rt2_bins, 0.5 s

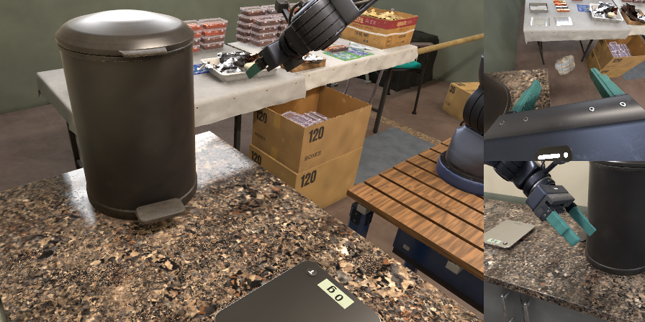R 503 434 251, 79 -17 -59, -1 -96 27, 96. Camera -191 1058 537, 67 -54 -52, -61 -79 4

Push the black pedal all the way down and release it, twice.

0 77 190 103 144 116 189 175
